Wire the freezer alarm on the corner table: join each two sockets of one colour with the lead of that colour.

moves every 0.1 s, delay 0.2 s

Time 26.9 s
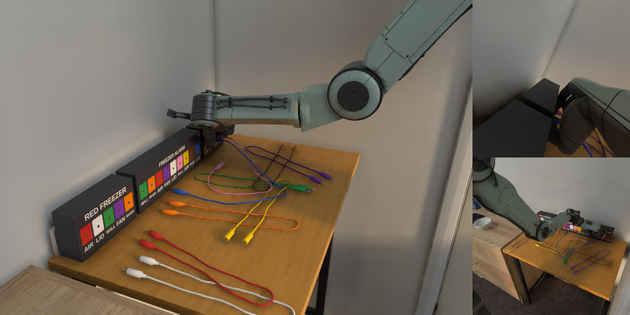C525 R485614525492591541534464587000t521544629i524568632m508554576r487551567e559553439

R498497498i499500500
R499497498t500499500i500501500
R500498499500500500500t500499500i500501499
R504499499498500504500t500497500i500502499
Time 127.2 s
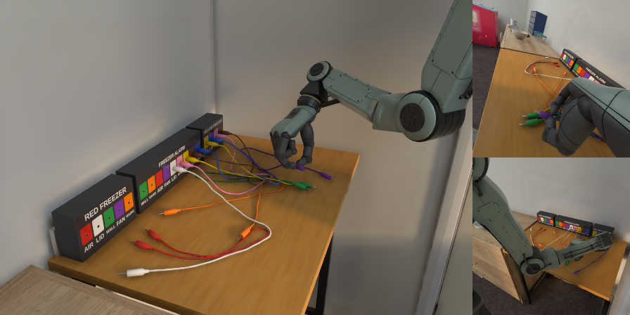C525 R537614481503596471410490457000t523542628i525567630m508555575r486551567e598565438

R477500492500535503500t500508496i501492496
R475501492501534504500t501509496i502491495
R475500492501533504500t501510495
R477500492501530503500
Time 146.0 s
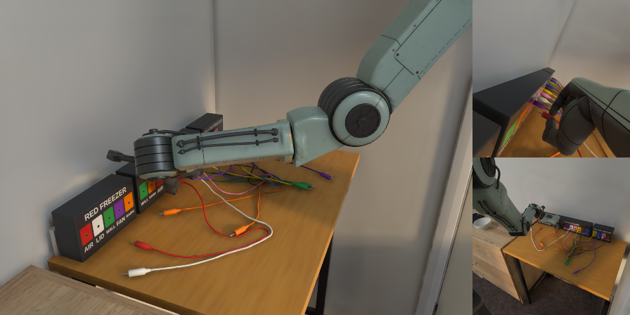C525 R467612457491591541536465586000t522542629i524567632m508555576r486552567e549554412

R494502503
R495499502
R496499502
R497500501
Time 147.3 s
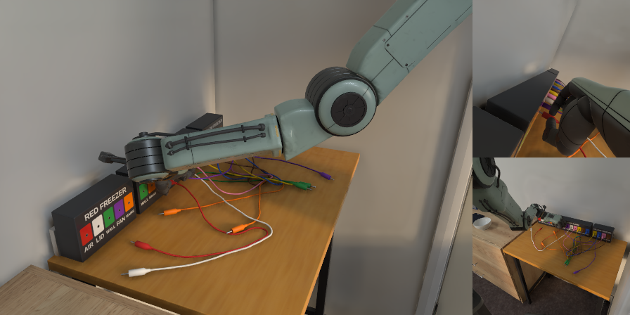C525 R462614459489590542536464586000t522543629i524567631m508554576r486552568e544550413

R496500502t504523486i505477484
R494500502t504524485i505477483m500501499
R494500502
R492499503i506476482r500500499
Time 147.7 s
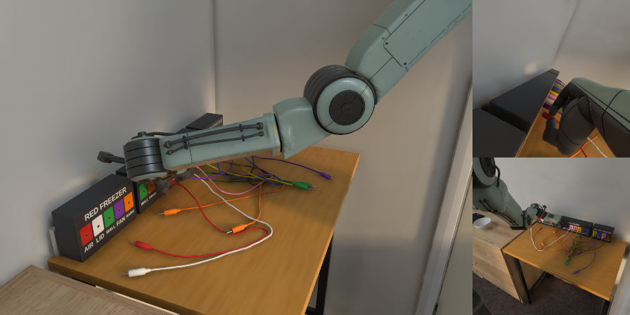C525 R461614459489590542536464586000t522543629i524567632m508553577r486551568e543549413

R489499503
R488500503
R489499503
R489499503
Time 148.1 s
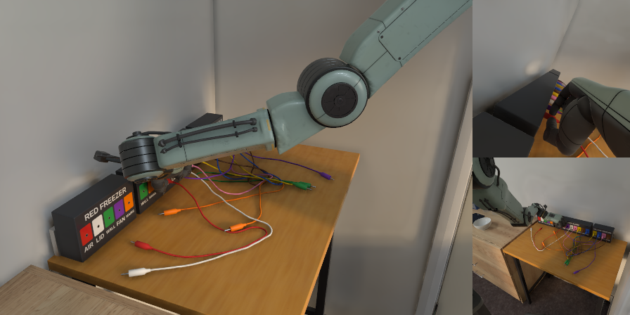C525 R460614460490590542536464586000t521544628i524567632m508554576r486551567e539546413

hold
hold
hold
R494498500t505518490i504481488
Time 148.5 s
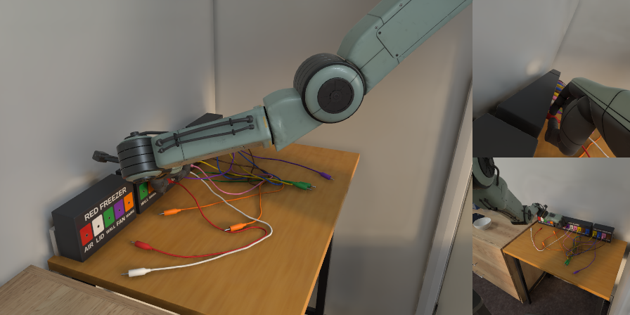C525 R459614461490590542537464586000t519544628i524567632m508554576r486551567e537545413

R496499499t502506497i502493496
R498499499t500499500i500500499
R499499499i500501500
R499499499t500499500
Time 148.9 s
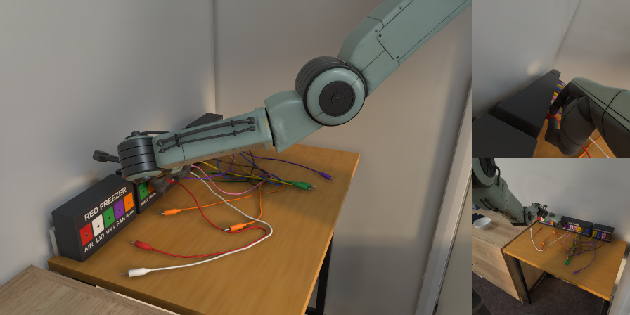C525 R459614460489590542536464586000t519544628i525568632m508554576r486551567e539546413

R500498499
R503492498500498500500t500498500i499501500
R506487497499496501500t501494500i499506499m500499502r500499502
R508487497497493501500t502494500i499508499m500499506r500498506
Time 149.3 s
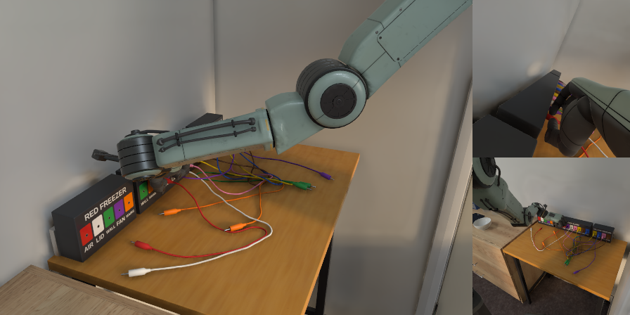C525 R459613460489590542535465587000t519543628i524569632m508554576r486551567e540547413

R508489498496490501500t503496500i500505499m500500507r500499507
R507492497496488501500m500500507r500499507
R506496495496486501500m500500507r500499506
R505498493496484501500m500499506r500499505
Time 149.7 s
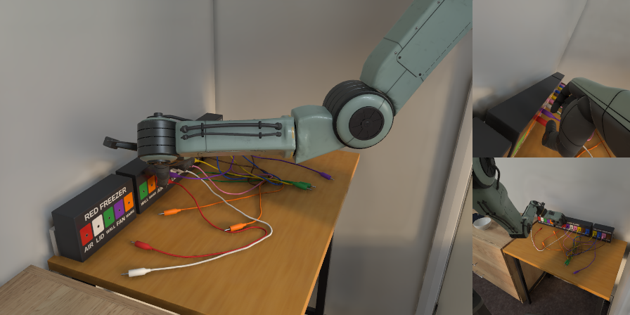C525 R462607458482592535525470592009t521537628i524576631m508554582r487550573e552556414

R504500492496483501500
R504501492497483501500
R504502492497484500500
R503503492496484500500
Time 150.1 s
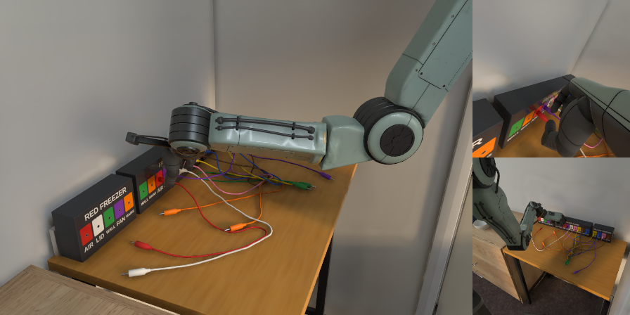C525 R463607455474594524501476597008t522537628i524576631m508553589r487549579e566564415

R502504492496484500500
R503506492496484500500
R503508491495484499500
R503510491494484499500
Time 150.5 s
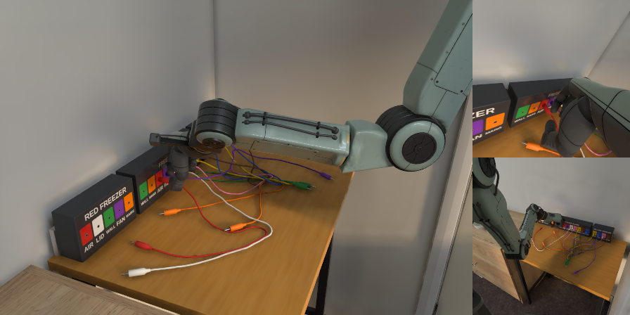C525 R464608450470595511477481595008t522537628i524576631m508553589r487549579e577568417

R503513491494484498500
R503514493495485498500
R501511495496488499500
R501508497497492499500
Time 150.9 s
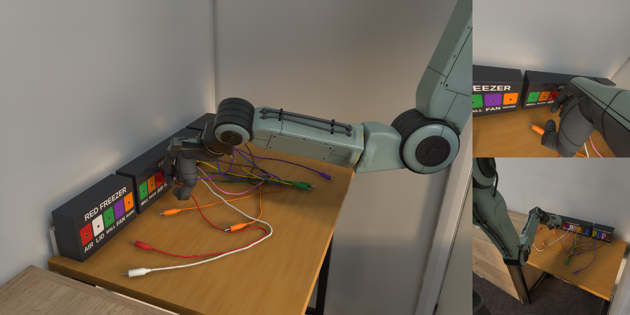C525 R466613445472596496453490588008t522537628i524576631m508553589r487549579e585570418

hold
R500501500
hold
hold
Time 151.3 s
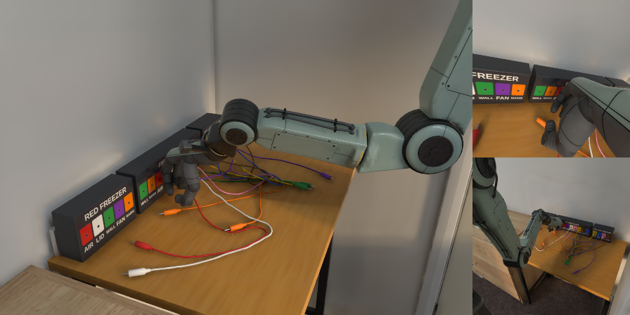C525 R466616444473596490445493583008t522537628i524576631m508553589r487549579e587571419

R497509498500499500500
R494519497
R495519498500499500500
R498515499
R500511500r500500501
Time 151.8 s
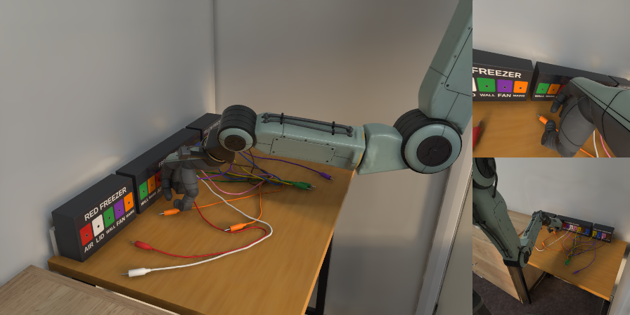C525 R464620443474596490444493582008t522537628i524576631m508553589r487549579e586570419

R501508500t501501501i500498500
R501506500t500504501i500495500
Ri500495500
R500503501t500503500i501495500
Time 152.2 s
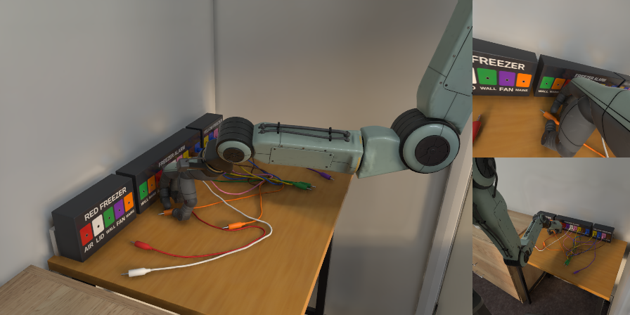C525 R464625443474596490443493582008t522537628i524575631m508553589r487549580e585570419

Rt500502500i501495500
Rt500502500i501495500
Rt500498500i500499499
R500503500t500503499i500496498m500500499r500500498
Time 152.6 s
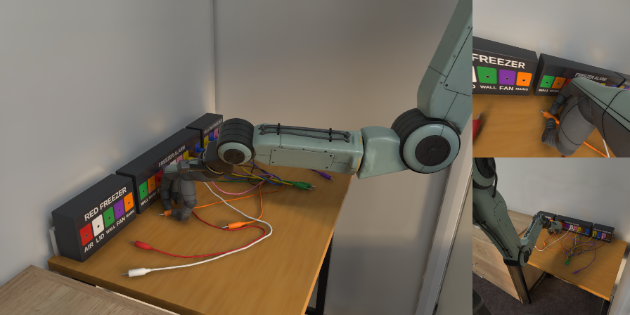C525 R464625443474596490443493582001t522541628i525569631m508553589r487549580e585570419

Rt500507497i501492496m500500496r500500496
Rt501510496i502489495
R500503501m500500496r500500496
Rt501510496m500500496r500500497
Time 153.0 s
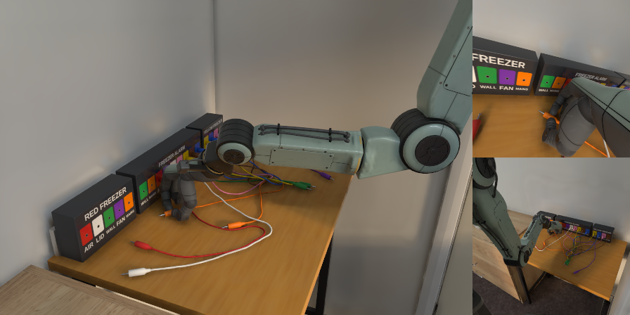C525 R464625443474596490443493582000t522542628i525567630m508553588r487549578e585570419

Rm500500496r500500497
R500502500m500500496r500500497
R500498500m500500496r500501497
R500494500500501500500
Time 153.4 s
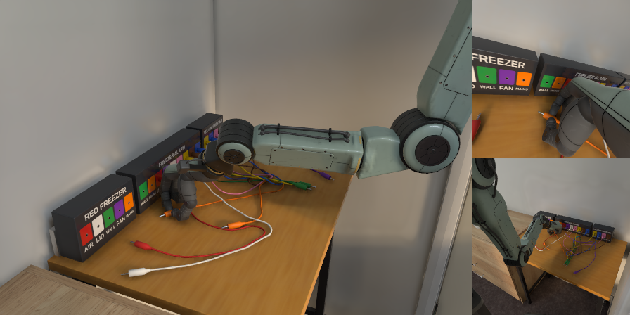C525 R464625443474596490443493582000t522542628i525566630m508553582r487549574e585570419

R500492500501504501500t501509497m500500497r500501497
R501491500502507501500t501506498i501494497m500501497r500501497
R500488500503511501500t501505498r500501497
R499485500504514502500t501505498i501495497r500501498
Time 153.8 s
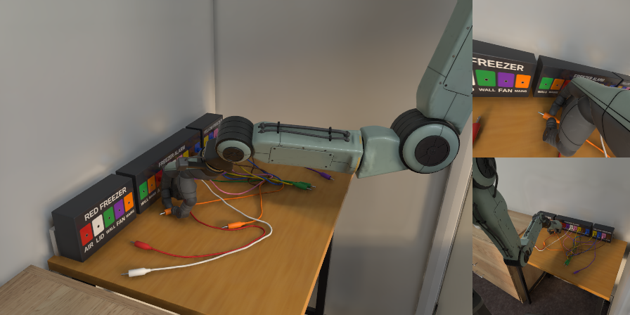C525 R464623443473596491446492584000t522542628i525566631m508553578r487550571e585570419

R499485500504515502500i501494497r500501499
R500487499503516501500
R501490499503517500500
R500492499503517500500t501507497i501493496
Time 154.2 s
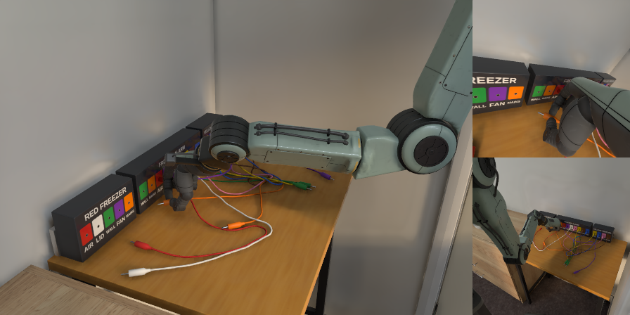C525 R464618444470595502464487592000t522542628i525566631m508554576r487551567e582570417

R499493500503516500500t501508497i501492496
R499493500503516500500t502509496i502491495
R500494499503516499500t502510495i502490494
R500495500502516499500i502489494
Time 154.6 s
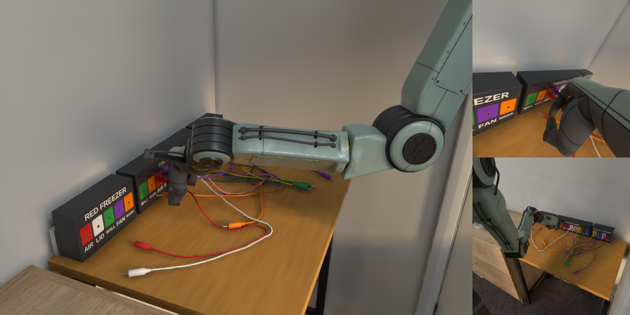C525 R464614444471595514488482598000t521542628i525566631m508554576r487551567e574567414

R499495501502516499500
R499495502503516499500
R500498505504516498500
R500501508504516498500
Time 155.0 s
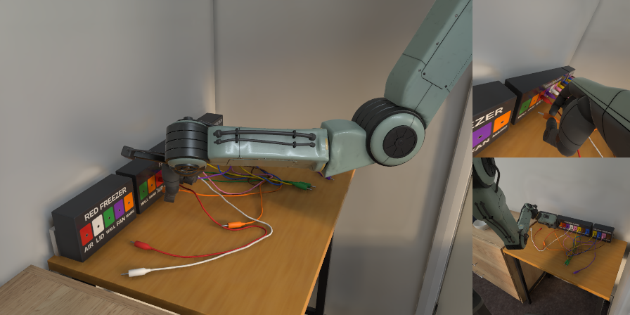C525 R464611445476594524513479597000t521542628i525566631m508554576r487551567e564563411

R500504509504514498500
R500505508503511498500t502509496i502491495
R498503505t502508497i502492496
R496500503t502507497i501493496
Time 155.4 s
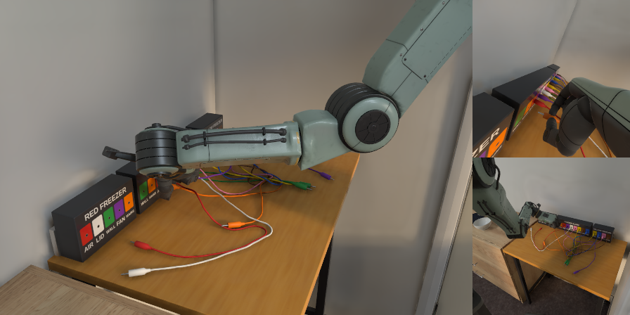C525 R465612448485593535535472590000t521542628i525566631m508554576r487551567e551555410

R497500502t501506498i500494497
Rt501505498i500495497
hold
hold
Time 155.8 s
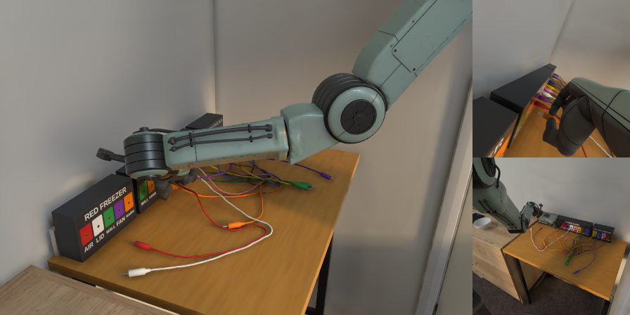C525 R464612450488592536539471588000t522542629i525566631m508554576r487551567e546552410

R495503502497504503500
R490506504494506505500
R490504504496504503500i501494497
R493501503t501507497i501493496
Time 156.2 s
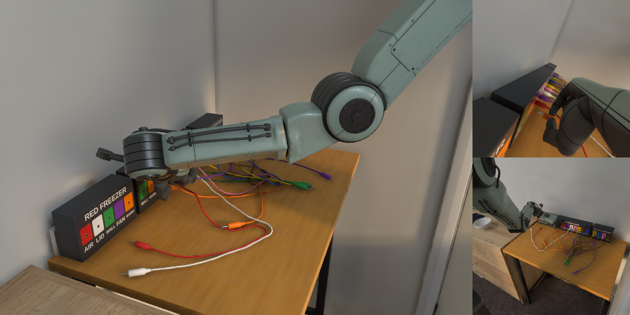C525 R463613450487593535541473587000t521542629i525566631m508554576r487551567e545551410

R495500502t501505498i501494497
R496499501
R497500501
R497500501
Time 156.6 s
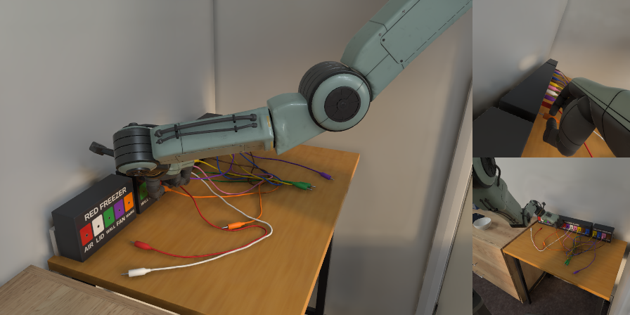C525 R459614452485594532545477586000t521542629i525566631m508554576r487551567e540547411

hold
Rt502507497i502493496
Ri502492495
Rt502509496i502491495
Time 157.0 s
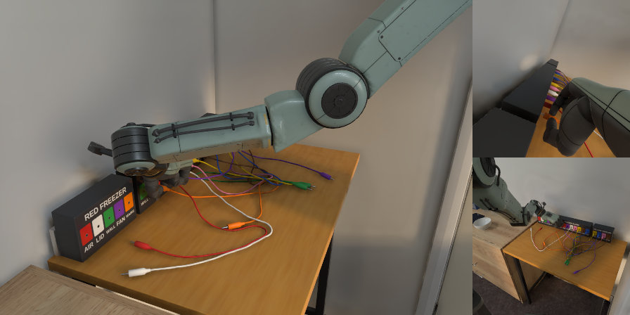C525 R458614452485594532545477586000t521542629i525566631m508554576r487551567e539546412

Rt503512495i502488493
Rt503519490i503481488m500500501r500500501
Rt505524486i504477483
R496500501i503476482
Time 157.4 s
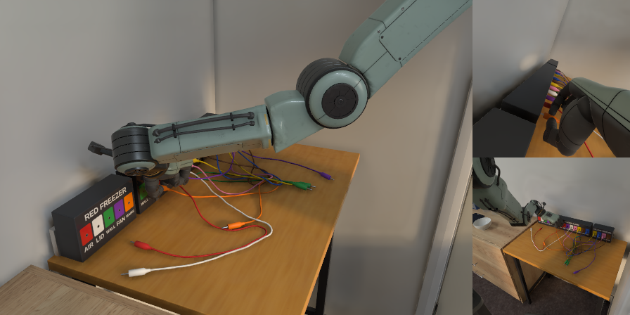C525 R458614452485594532545477586000t521543628i526566631m508554576r487551567e539546412

R496500502t505525485i505475482m500500499
R494499502r500500499
R492499502
R491499503
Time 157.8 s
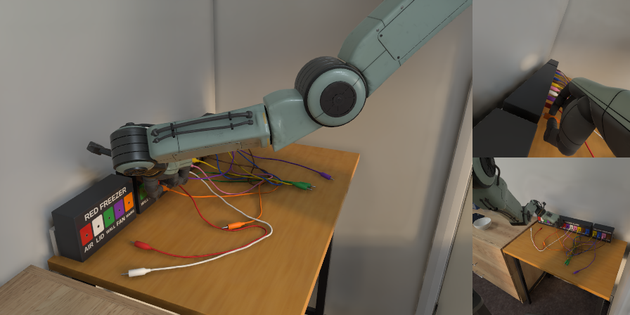C525 R458614452485594532545477586000t520544628i525566632m508554577r486551568e538545412

R490499503
R488499504
R486499505
hold
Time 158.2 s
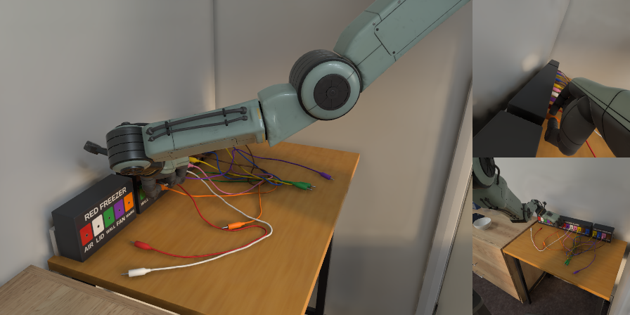C525 R456614453486594532545477586000t519544628i525566632m508554576r487551567e535542412

hold
hold
R493499501t504513494i503486492
R496499500t500501500i500499500
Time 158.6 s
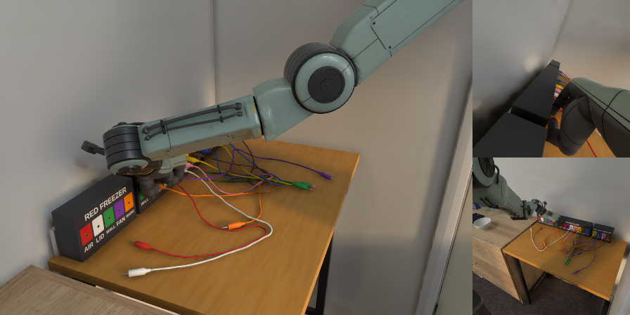C525 R455614453486594532545477586000t518544628i524566632m508554576r487551567e533540412

R498499500t500499500i500501500
R499500499
R500500499t501499499i500500499
R501498499i500499500
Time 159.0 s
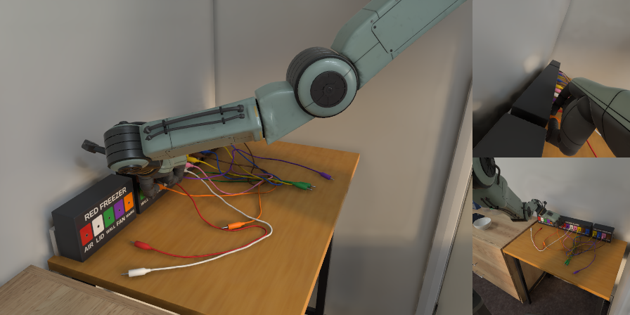C525 R455614453485593532545478586000t517544629i524568632m508554576r487551567e535542412

R504491499499499500500t500496500i500502499
R508484497499497500500t501493501i499508499m500499505r500498504
R511483497499496500500t502493501i499509499m500498508r500499506
R514489500499493500500t503496500i499505499m500498509r500499506
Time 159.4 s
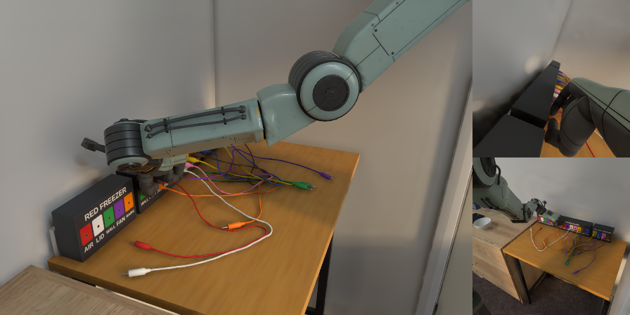C525 R455612453485594531544478587000t518542628i524569632m508554576r487551567e537544412

R516495502499490500500t503500500m500500507r500499507
R517497503499488500500m500501506r500499506
R518497503499488500500r500499505
R521499504499485500500
